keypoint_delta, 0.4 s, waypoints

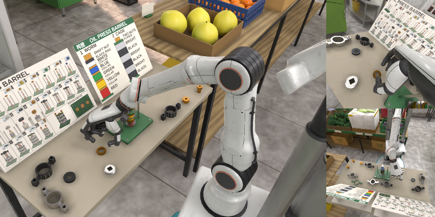R -194 908 776, -4 98 -21, -97 1 23, 31, tips 22 30 158, 23 103 159, 9 62 106, -14 57 94, -30 55 84. Base. Camera 959, 4 67 74, 100 -6 0

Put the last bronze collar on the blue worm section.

R501529504502499491493499494t500500500i500500500m500500500r500500500l500500500 B500500500
